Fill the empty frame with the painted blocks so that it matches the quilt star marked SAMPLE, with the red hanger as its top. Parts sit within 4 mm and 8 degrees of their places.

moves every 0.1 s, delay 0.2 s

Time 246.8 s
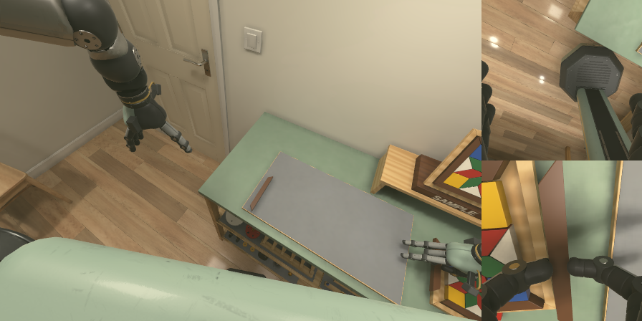C554 R650671273500600500416500554011t500483629i523586642m500512631r477588641e641552216 L441603339499600499599501483126t500576645i523426647m500426647r477426647e387498298

R504499495
hold
hold
hold
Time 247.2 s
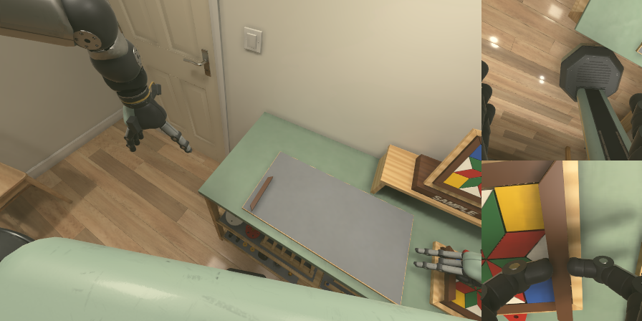C554 R656671268500600500416500554011t500483629i523586642m500512631r477588641e640551213 L441603339499600499599501483126t500576645i523426647m500426647r477426647e387498298

R499499499501499500500
R499500499
R498503500
R497506501500499499500
R497508501
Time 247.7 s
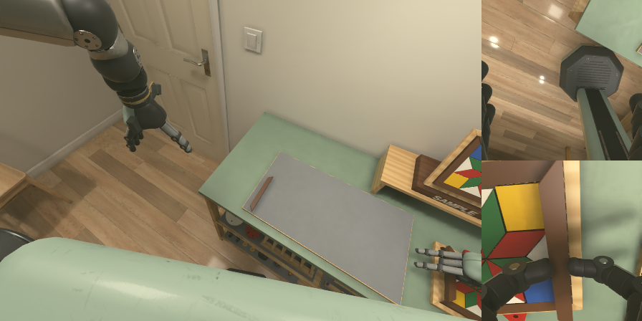C554 R656671268500600500415500553011t500483629i523586642m500512631r477588641e640551213 L441603339499600499599501483126t500576645i523426647m500426647r477426647e387498298

R498507500
R500505498
R500503498
R500501498
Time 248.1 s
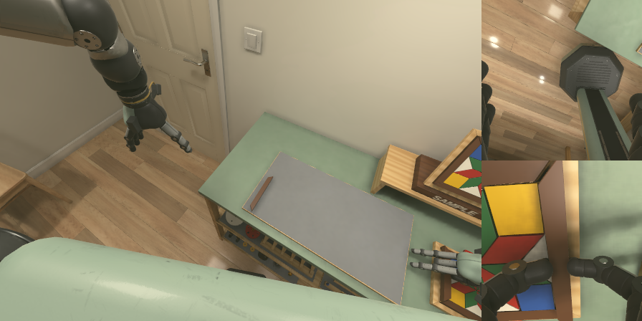C554 R656675268500600500415500553011t500483629i523586642m500512631r477588641e641552215 L441603339499600499599501483126t500576645i523426647m500426647r477426647e387498298

R499500499
R499501499
hold
hold
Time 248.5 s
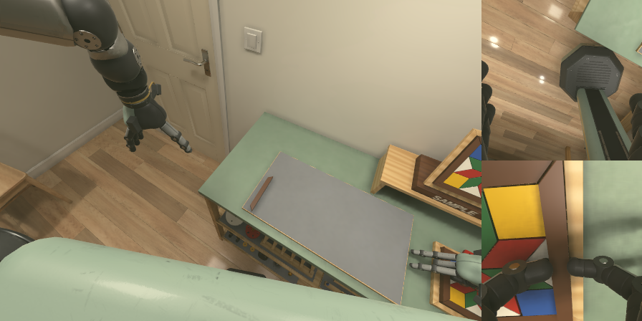C554 R656676268500600500415500553011t500483629i523586642m500512631r477588641e641552216 L441603339499600499599501483126t500576645i523426647m500426647r477426647e387498298

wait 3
R498499500
R497499500
hold
hold
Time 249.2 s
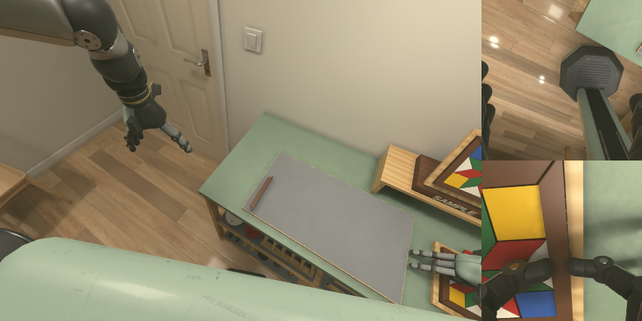C554 R656677268500600500415500553011t500483629i523586642m500512631r477588641e641552216 L441603339499600499599501483126t500576645i523426647m500426647r477426647e387498298

Rt500502499m500496498r500502498
Rt500501499m500499499r500501499
Rt500499500m500501500r500501500
hold
R499500499t500499500m500502500
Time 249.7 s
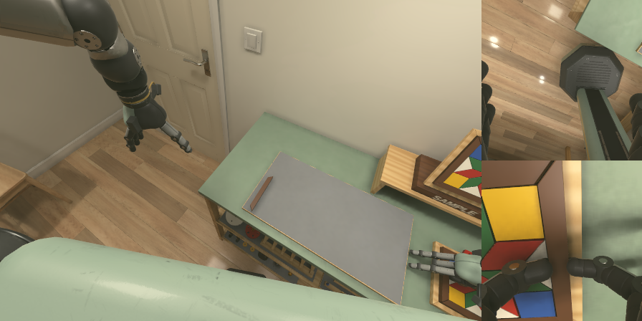C554 R656676268500600500415500553011t500483629i523586642m500512630r477586642e641552216 L441603339499600499599501483126t500576645i523426647m500426647r477426647e387498298

R499499499t500498500m500502500
R499494499t500496500m500504500r500499501
R499489500t500495500m500504500
R495486501t500497500i500503498m500504500r500503498
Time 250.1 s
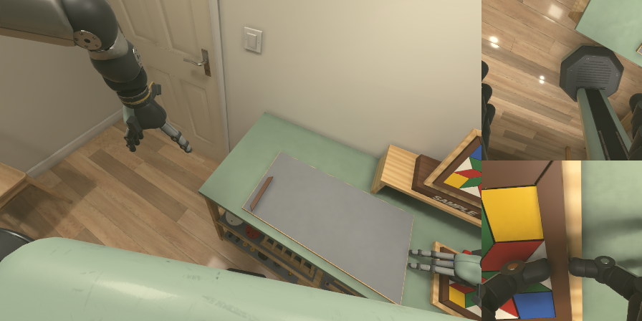C554 R656677268500600500415500553014t500482629i523586642m500513630r477588641e641552216 L441603339499600499599501483126t500576645i523426647m500426647r477426647e387498298

R489485504t500501500i500509493r500509494
R480486509i500511493r500511492
R470488514i500512491r500509492
R460491518i500509493r500507494
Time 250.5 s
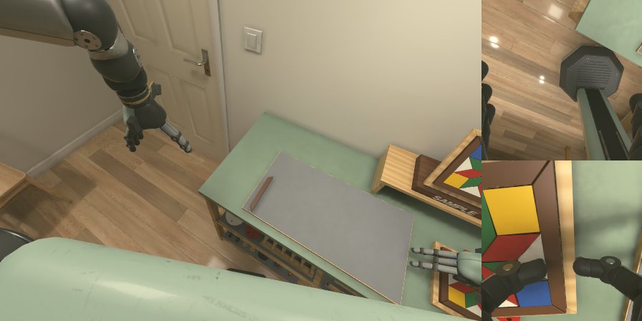C554 R654672269500600500415500553022t500478629i523589640m500518630r477591639e641551214 L441603339499600499599501483126t500576645i523426647m500426647r477426647e387498298

R455493522r500504497
R453496522r500504497
R452499522r500504496
R452500522500500501500i500501499r500503497
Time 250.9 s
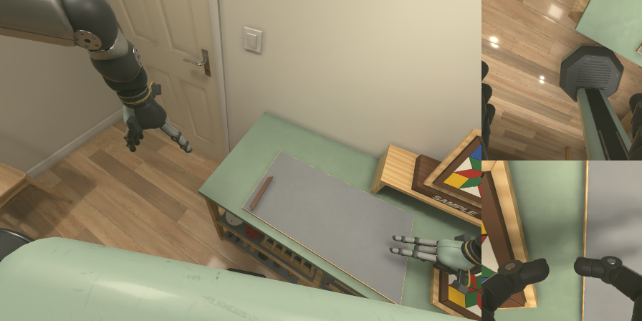C554 R638668277501600500415501553021t500480629i523601631m500518630r477598634e641552217 L441603339499600499599501483126t500576645i523426647m500426647r477426647e387498298

R453499523r500504496e501510536
R451499523r500504496
R453498523
R452500521
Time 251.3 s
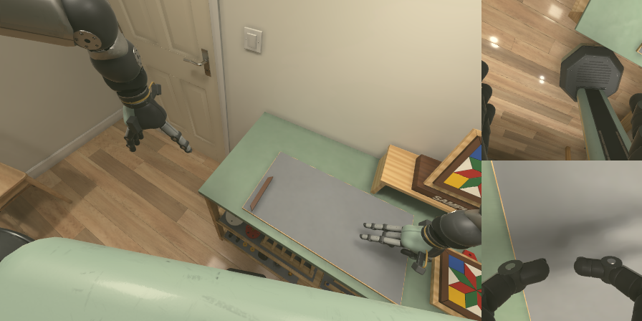C554 R618668287500600500415500553021t500480629i523602630m500518630r477599633e642556229 L441603339499600499599501483126t500576645i523426647m500426647r477426647e387498298

R452499523
R452499522e487512549
R453499522r500504496e484511549
R452499523e480511550
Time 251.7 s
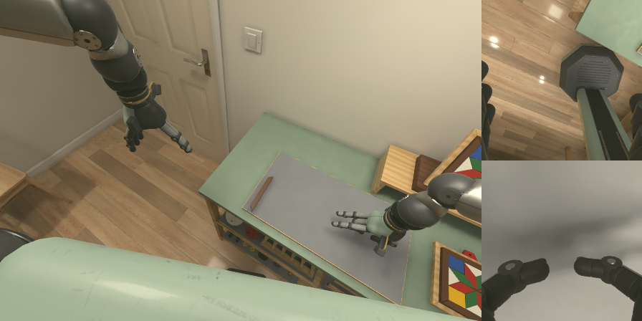C554 R598668297500600500415500553021t500480629i523602629m500518630r477598633e640562247 L441603339499600499599501483126t500576645i523426647m500426647r477426647e387498298

R452499522e477511548
R453499522e474511546
R452500523500501501500r500504496e471509545
R452499522e467507544
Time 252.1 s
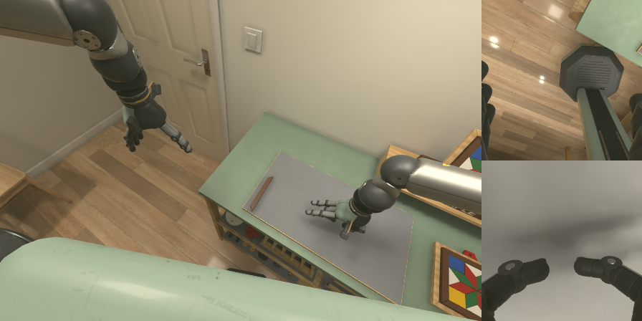C554 R578668307501600500415500553021t500480629i523602629m500518630r477598633e632566268 L441603339499600499599501483126t500576645i523426647m500426647r477426647e388498297

R452499522e464498545
R453499523e460497543
R454499523r500506494e459495539
R454499522e456494536
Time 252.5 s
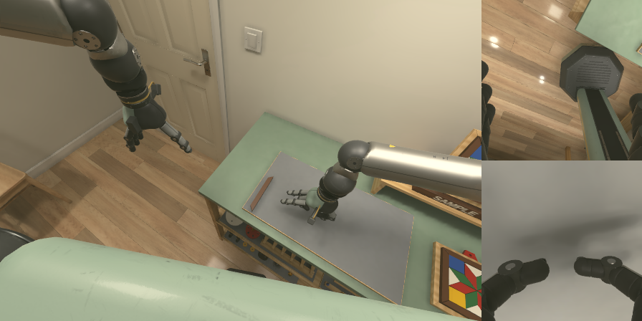C554 R557668317500600500415500553021t500480629i523602629m500518630r477598633e618568287 L441603339499600499599501483126t500576645i523426647m500426647r477426647e387498297

R453499522r500504496e454497532
R453499522r500504496e455502526
R454499521e456505521
R461499518r500504496e461503516
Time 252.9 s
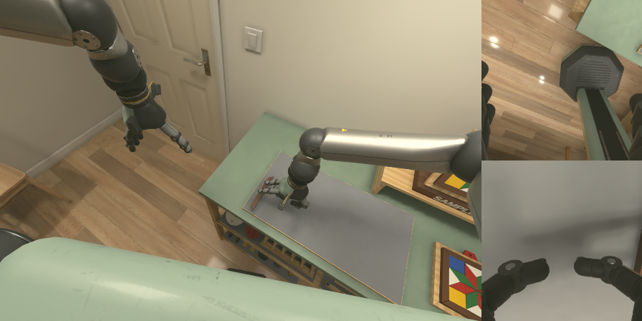C555 R538668327500600500415500553021t500480629i523602629m500518630r477599632e599566302 L441603339499600499599500483126t500576645i523426647m500426647r477426647e388498297

R467499515
R478500510
R488500505
R496499502r500504496
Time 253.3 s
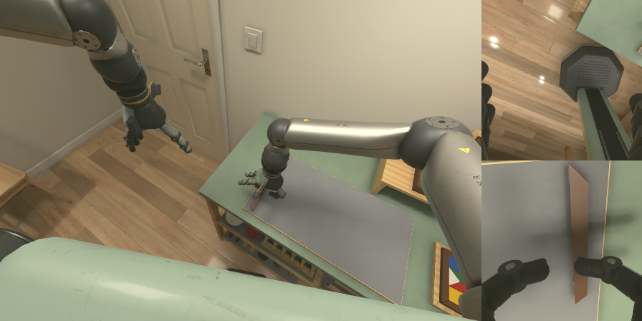C555 R520668336500600500415500553021t500480629i523602629m500518630r477598633e582568310 L441603339499600499599500483126t500576645i523426647m500426647r477426647e388498297

hold
hold
hold
Rr500506494
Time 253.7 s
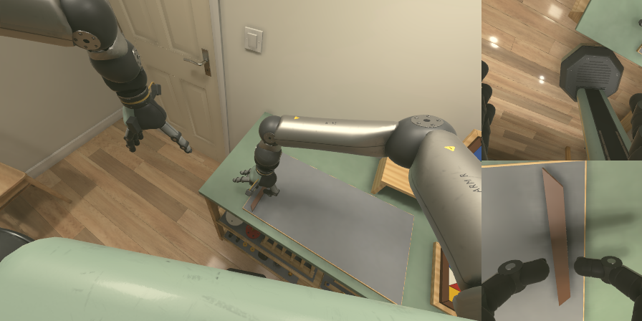C555 R516668338500600500415500553021t500480629i523602629m500518630r477598633e578568311 L441603339499600499599500483126t500576645i523426647m500426647r477426647e388498297

hold
Rr500504496
R502500498r500504496
hold
Rr500504496
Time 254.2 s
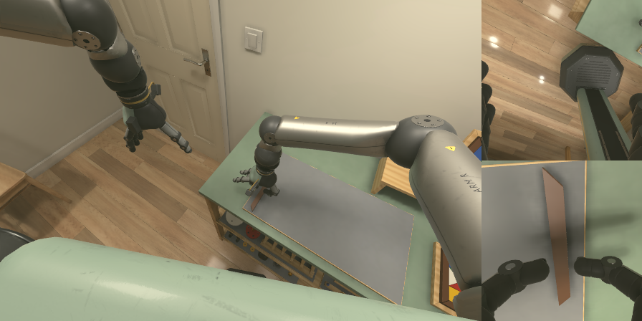C555 R517668338500600501415500553021t500480629i523602629m500518630r477599633e578568311 L441603339500600499599500483126t500576645i523426647m500426647r477426647e388498297

R501499499
hold
R502503501
R503511503r500504496
R503516502
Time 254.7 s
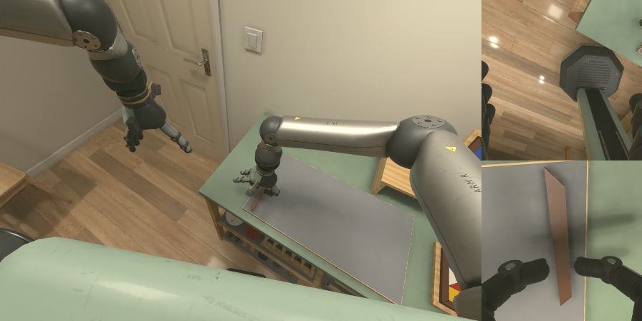C555 R517668338500600501415500553021t500480629i523602629m500518630r477598633e579568311 L441603339500600499599500483126t500576645i523426647m500426647r477426647e388498297

R502516501500501501500
R501513499
R501509499500500500500r500506494
R500505499
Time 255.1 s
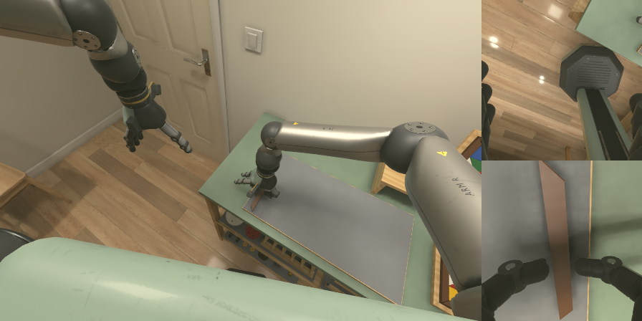C555 R518675339499600500416499554021t500480629i523602629m500518630r477598633e578571310 L441603339500600499599500483126t500576645i523426647m500426647r477426647e388498297

Rr500504496
Rr500504496
hold
Rr500504496
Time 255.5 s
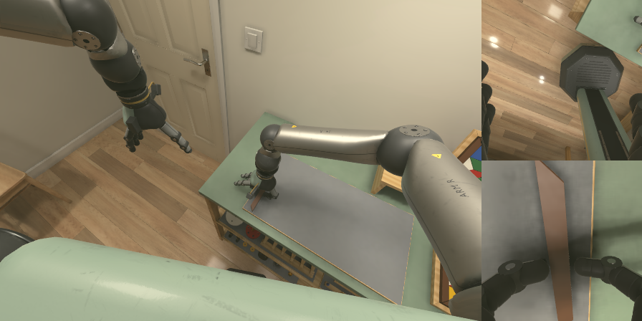C555 R517677339500600500416500554021t500480629i523602629m500518630r477598633e577573310 L441603339500600499599500483126t500576645i523426647m500426647r477426647e388498297

Rt500503500m500497500
Rt500505500m500495500
hold
Rt500504500m500495500
Rt500503500m500495500
Rt500499499m500498499
Rt500501498i500496503m500496497r500502498
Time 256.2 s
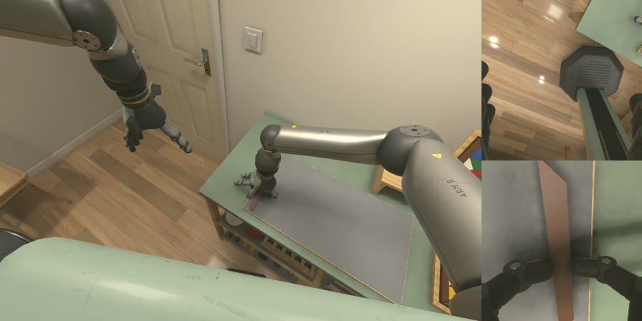C555 R517677339500600500416500554012t500484629i523602629m500514631r477598633e577573310 L441603339500600499599500483126t500576645i523426647m500426647r477426647e388498297

Ri500494505m500495497r500499501
R501497499t500504498i500494505m500495498r500497503
R501493499i500494505r500496503
R501489499i500494505
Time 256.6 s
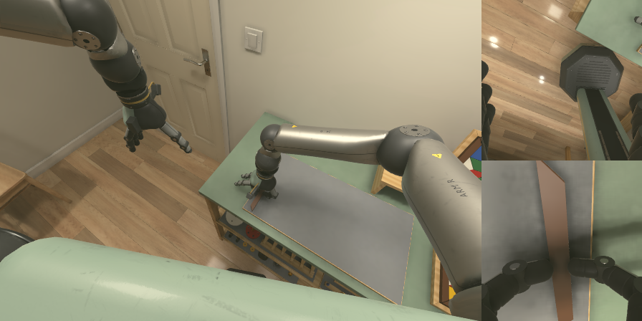C555 R517677339500600500416500554011t500483629i523599632m500513630r477597634e577573310 L441603339500600499599500483126t500576645i523426647m500426647r477426647e388498297

R501486498i500493505r500497502
R503485497i500493504r500497502
R507486496i500496503r500496502
R516489491i500496503r500496502e517490497
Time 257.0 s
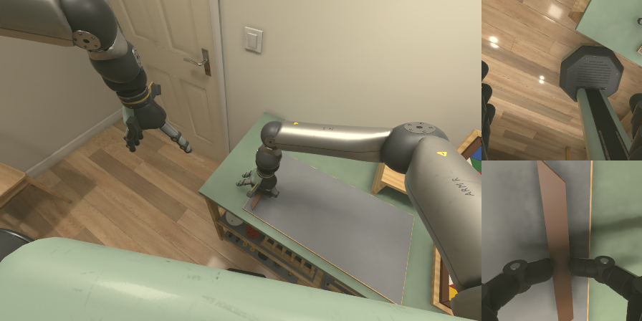C555 R518674339500600500416500554011t500484629i523593637m500513631r477593637e578571310 L441603339500600499599500483126t500576645i523426647m500426647r477426647e388498297

R526492485500500501500i500496502r500496502
R536496481i500501499r500495503
R544499477501500501500i500501499r500494503
R548500473501500501500i500499500
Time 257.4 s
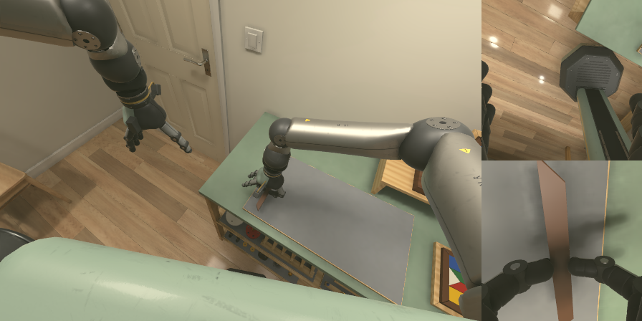C555 R524668335499600500416499554011t500484629i523586642m500513631r477588640e586568308 L441603339500600499599500483126t500576645i523426647m500426647r477426647e388498297

R548500473501500502500
R549500473i500497502m500494497e546494467
R549501474i500497501e543492465
R549501474500500501500e540493461
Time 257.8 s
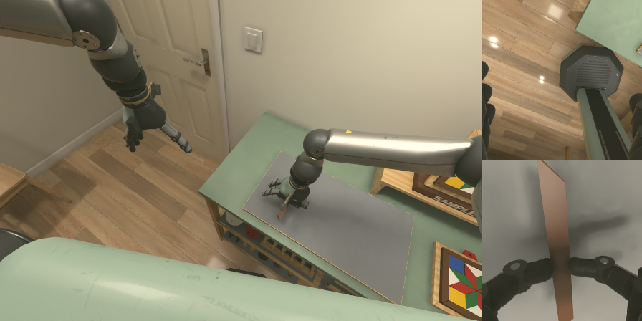C555 R540668326498600502416497554011t500484629i523586641m500513631r477582643e607567297 L441603339500600499599500483126t500576645i523426647m500426647r477426647e387498297

R548501473e538495457
R548500473501500501500e534494454
R548500474e532493451
R549500474501500501500e528491449
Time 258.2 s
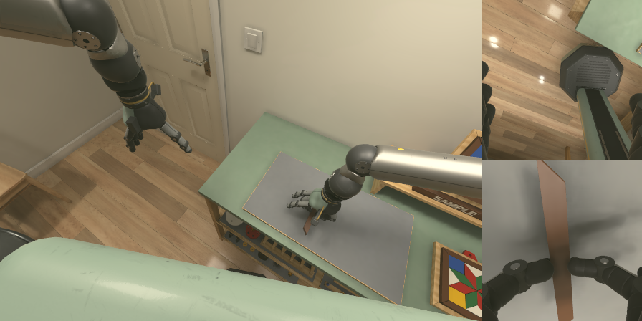C554 R564669314496600502416495554011t500484629i523582643m500513631r477582643e624564280 L441603339500600499599500483126t500576645i523426647m500426647r477426647e387498297

R549501473e524491448
R547500474501500501500e519491448
R547501474
R548500475
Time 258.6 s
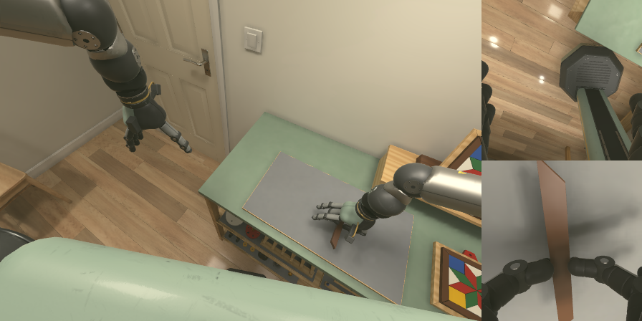C554 R585669303494600504416493553011t500484629i523582643m500513631r477582643e637560258 L441603339499600499599500483126t500576645i523426647m500426647r477426647e387498297

R548500474501500501500
R548500474
R549500473
R548500474501500501500
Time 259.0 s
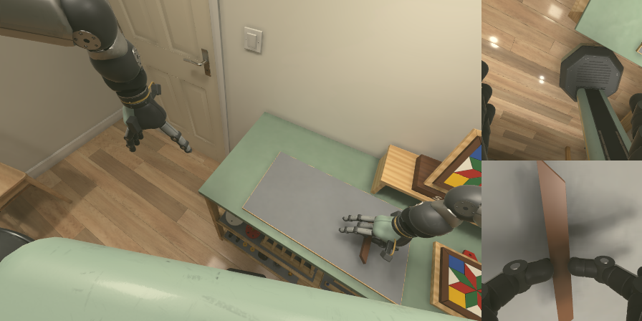C554 R605669292492600505416491553011t500484629i523582643m500513631r477582643e642557235 L441603339499600499599500483126t500576645i523426647m500426647r477426647e387498298

R548501474
R548501473
R547500474501500500500
R547499474501500501500
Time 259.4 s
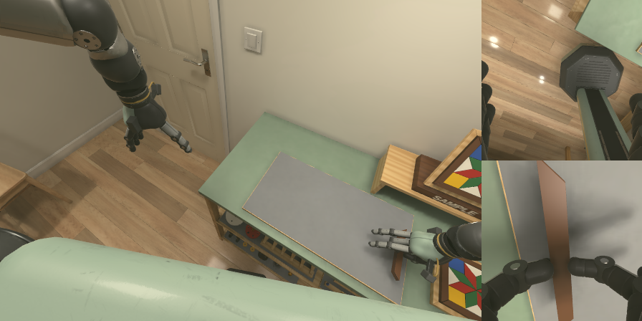C554 R626670281490599506416489553011t500484629i523582643m500513631r477582643e641553218 L441603339499600499599500483126t500576645i523426647m500426647r477426647e387498298

R547500473e496499485
R547500474501500500500e497501489
R547500474501500500500e499501494
R546500474501500501500
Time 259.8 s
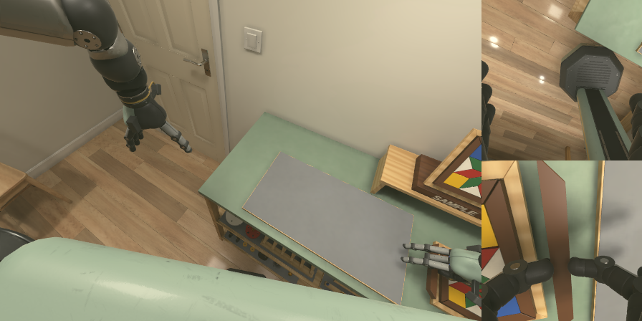C554 R644670271489599507416487553011t500484629i523582643m500513631r477582643e640551209 L441603339499600499599500483126t500576645i523426647m500426647r477426647e387498298

R546500474
R547500473
R547500475500500500500
R544500476500500501500
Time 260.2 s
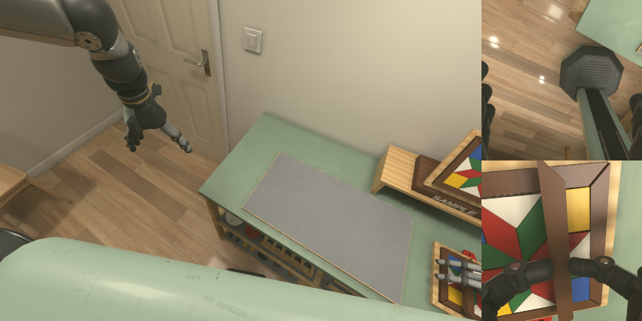C554 R667671259487599508417485553011t500484629i523582643m500513631r477582643e639552208 L441603339499600499599501483126t500576645i523426647m500426647r477426647e387498298

R537499479501500501500
R528499483
R517499489
R509499494
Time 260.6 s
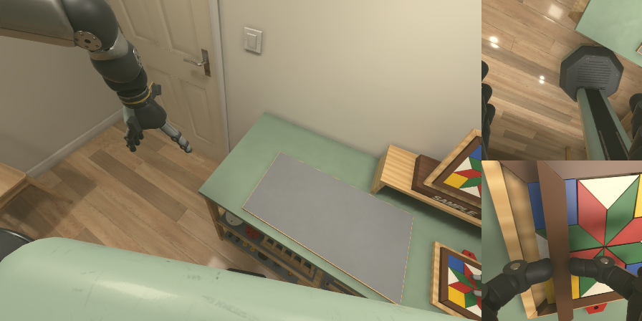C554 R686672249485599509417483553011t500484629i523582643m500513631r477582643e641554216 L441603339499600499599501483126t500576645i523426647m500426647r477426647e387498298

hold
hold
hold
hold
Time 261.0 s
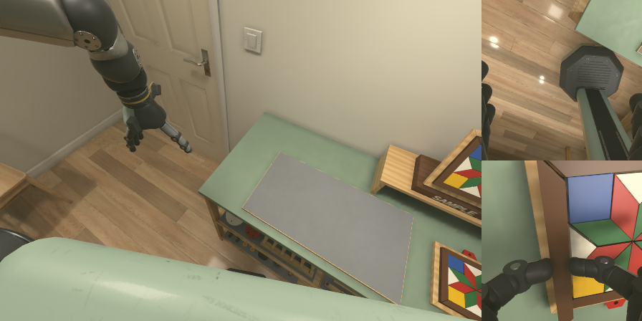C554 R692672246486599509417483553011t500484629i523582643m500513631r477582643e641555219 L441603339499600499599501483126t500576645i523426647m500426647r477426647e387498298

R499499499
hold
R498501499501499502500
R498504499502499503500
R498506499t500503499m500494496
R498507499
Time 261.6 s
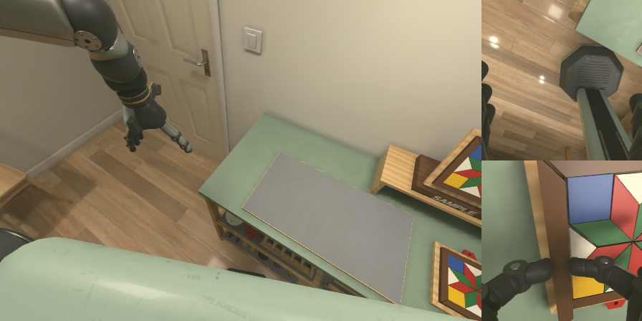C554 R691672246485598509417482552011t500484629i523582643m500513631r477582643e641556220 L441603339499600499599501483126t500576645i523426647m500426647r477426647e387498298

R498505500
R498502500
R498502500
R498503500
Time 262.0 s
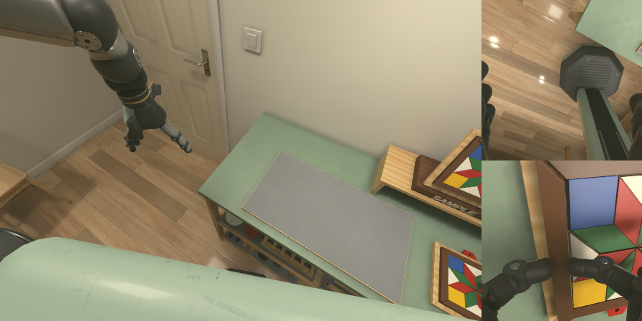C554 R691675246483598510417480552011t500483630i523582643m500512630r477582643e641557222 L441603339499600499599501483126t500576645i523426647m500426647r477426647e387498298

R498503499
R499501499
hold
hold
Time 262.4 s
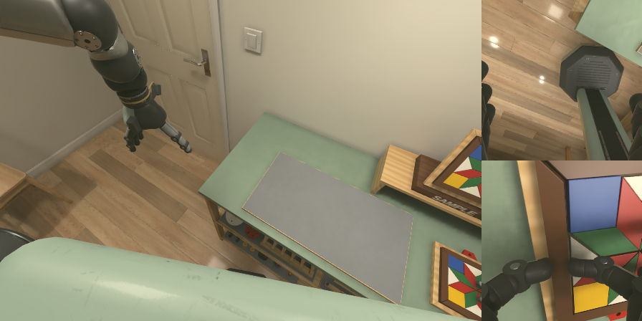C554 R691677246483598511417480552011t500483630i523582643m500512630r477582643e641558223 L441603339499600499599501483126t500576645i523426647m500426647r477426647e387498298

hold
hold
R497498499t500504498m500495498
hold
hold
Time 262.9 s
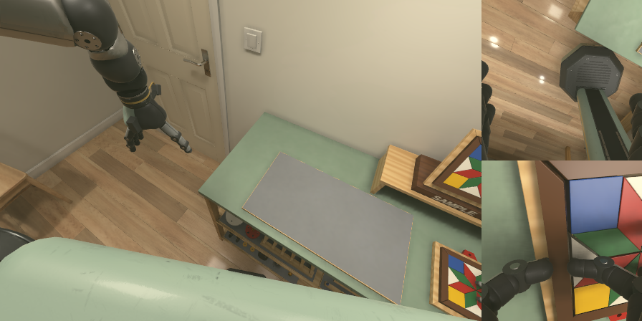C554 R691677246483598511417480552011t500483630i523582643m500512630r477582643e641558223 L441603339499600499599501483126t500576645i523426647m500426647r477426647e387498298

hold
Rt500502499m500497499
R498500499t500501500m500499500
Rt500499500m500501500
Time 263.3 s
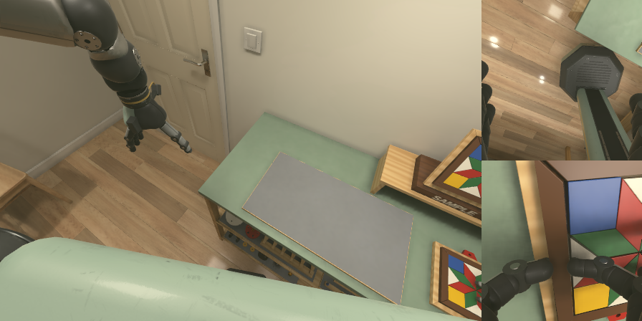C554 R690677246483598511417480552011t500483630i523582643m500512630r477582643e641558222 L441603339499600499599501483126t500576645i523426647m500426647r477426647e387498298

hold
Rt500498500m500502500
R499498500t500498500m500502500
R500494500t500495500i500501499m500505500r500501499
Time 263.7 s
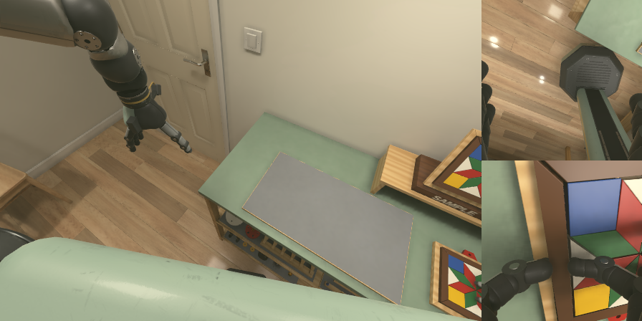C554 R690677246483598511417480552012t500483630i523582643m500513630r477582643e641558222 L441603339499600499599501483126t500576645i523426647m500426647r477426647e387498298

R499488500t500493500i500510494m500509500r500511494
R496482499t500490500i500512493m500511500r500513492
R492478499499500499500t500489500i500515491m500512500r500513492
R487473499498501497500t500491500i500511493m500510500r500511492
